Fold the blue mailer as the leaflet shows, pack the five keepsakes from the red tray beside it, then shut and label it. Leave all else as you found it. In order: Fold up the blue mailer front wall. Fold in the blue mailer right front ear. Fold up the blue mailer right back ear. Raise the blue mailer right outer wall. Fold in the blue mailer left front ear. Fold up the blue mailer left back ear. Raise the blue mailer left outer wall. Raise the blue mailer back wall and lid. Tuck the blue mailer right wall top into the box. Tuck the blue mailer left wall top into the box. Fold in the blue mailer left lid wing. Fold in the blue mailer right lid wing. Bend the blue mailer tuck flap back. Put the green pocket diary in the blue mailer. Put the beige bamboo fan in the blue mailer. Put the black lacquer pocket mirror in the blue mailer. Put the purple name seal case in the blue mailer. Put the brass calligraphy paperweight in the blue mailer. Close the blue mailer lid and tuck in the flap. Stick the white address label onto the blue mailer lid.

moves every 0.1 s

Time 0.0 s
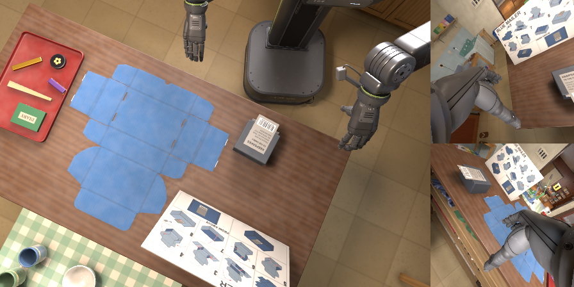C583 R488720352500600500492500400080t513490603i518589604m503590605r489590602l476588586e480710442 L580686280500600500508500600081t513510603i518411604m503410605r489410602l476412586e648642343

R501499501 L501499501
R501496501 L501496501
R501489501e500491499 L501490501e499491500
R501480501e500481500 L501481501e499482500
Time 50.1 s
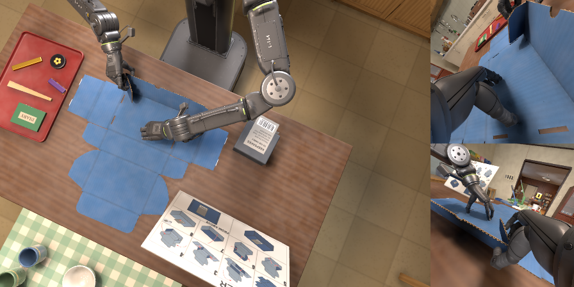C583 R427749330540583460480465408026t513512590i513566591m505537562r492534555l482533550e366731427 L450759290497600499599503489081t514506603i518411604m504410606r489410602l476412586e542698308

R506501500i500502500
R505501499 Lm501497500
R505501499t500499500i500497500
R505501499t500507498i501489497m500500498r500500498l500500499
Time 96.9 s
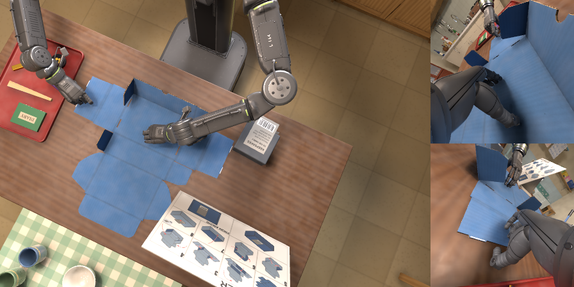C583 R382763322507600493571490430028t513511590i513568591m505537562r492534555l482532550e355706411 L452760288497600499599502489081t513507602i518411604m503410605r489410602l476412586e543699309

Rt500497500
Lt503500500
hold
R500505500
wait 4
Lm500505502
hold
hold
hold
Lm501506503
hold
Rt501497501
hold
hold
Lm500506502
hold
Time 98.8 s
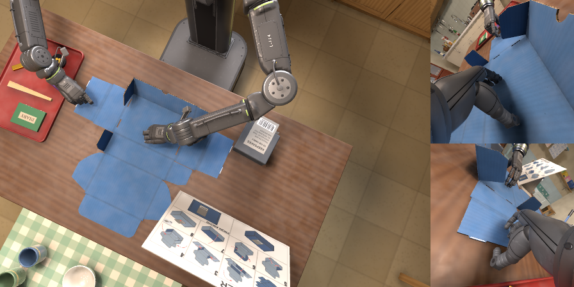C583 R382763322507600493571490430029t513511591i513568591m505537562r492534555l482532550e355706411 L452760288497600499599503489081t514508602i518411604m504410605r489410602l476412586e543699309

hold
hold
Rt501497500
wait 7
R501504500t501497500
R503503501
R504503500
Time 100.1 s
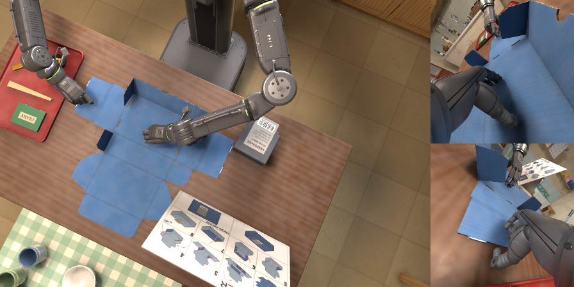C583 R382763322507600493571490430029t512510591i513568591m505537562r492534555l482532550e355706411 L452760288497600499599503489081t514508602i518411604m504410605r489410602l476412586e543699309

R505503499t502498500 Lm499506503
R506503498
R507503498
R507504497t504500499
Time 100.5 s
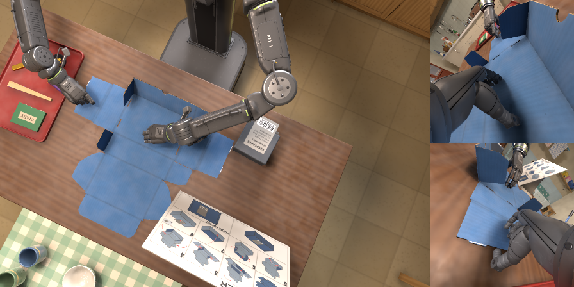C583 R384763322507600493571490430030t512509591i513568591m505537562r492534555l482532550e355707410 L452760288497600499599503489081t514508602i518411604m503411605r489410602l476412586e543699309

R506503497
R504503498498500496500
R503502499497500493500e500503503 Lm500505502
R503501499496500491500t503501499
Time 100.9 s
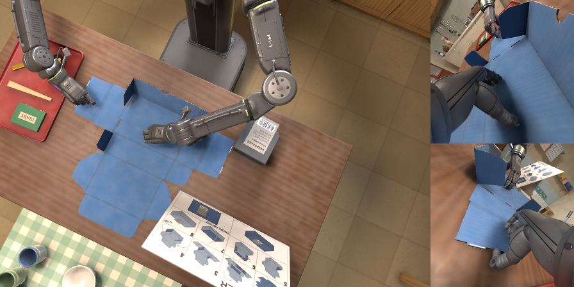C583 R385762321511599491570486430030t513509591i513568591m505537562r492534555l482532550e355707411 L452760288497600499599503489081t514508602i518411604m503411605r489410602l476412586e543699309

R502501499496500490500
R502500499494500487500
R501499500493500483500
R501498500492500481500t502502499 Lm499504502
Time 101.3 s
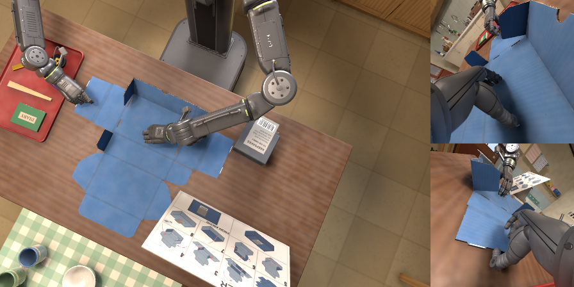C583 R384761321526595485567471432030t513510591i513568591m505537562r492534555l482532550e355709413 L452760288497600499599503489081t514508602i518411604m503411605r489410602l476412586e543699309

R501498500491500480500
R501497499491501480500t502502499 Lm499503502
R502497499491501481500
R503495498493501486500t502503499
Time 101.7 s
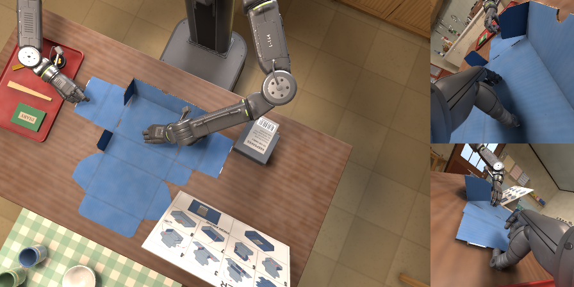C583 R384759322545586476559451435030t513510591i513568591m505537562r492534555l482532550e357715415 L452760288497600499599503489081t514508602i518411604m503411605r489410602l476412586e543699309

R505492498495500491500
R507488497497500494500
R509483496e498495501
R512479494499500497500e497493500 Lm500502503
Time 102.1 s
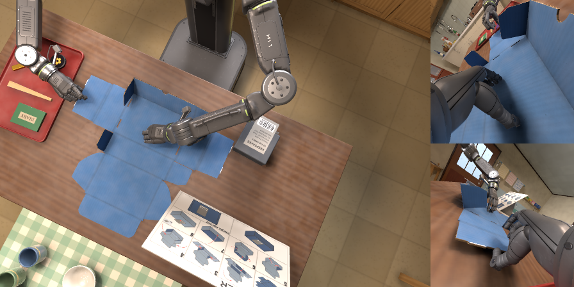C583 R385755321550582473556446437030t513510591i513568591m505537562r492534555l482532550e357716416 L452760288497600499599503489081t514509602i518411604m503411605r489410602l476412586e543700309

R516477492e497492499
R520477491t502504499e498495498
R521480490e498494497 Lm500501502
R511488494503500505500
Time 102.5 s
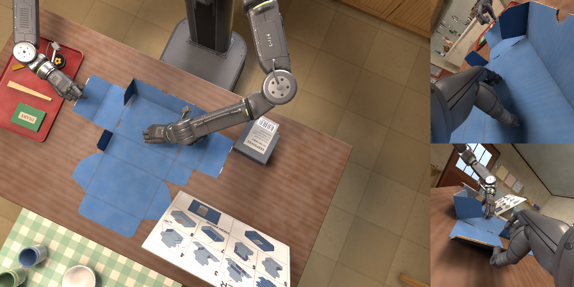C583 R389746319550582473556445437026t514514590i513568591m505537562r492534555l482532550e356713416 L452760288497600499599503489081t514508602i518411604m503411606r489410602l476412586e543700309

R497500501506500512500t501501500
R486516506508501517500t500499500
R480528508508501517500t499498500
R482537508506501514500t499497500 Lm499502502
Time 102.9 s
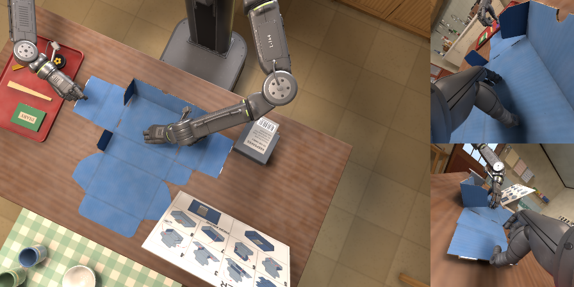C583 R384752321535592480564462433027t514513590i513568591m505537562r492534555l482532550e355709416 L452760288497600499599503489081t514507602i518411604m504410605r489410602l476412586e543699309

R486539506504500509500t499498500 Lt501500500
R492529503t499498500
R496516501t499499500
hold
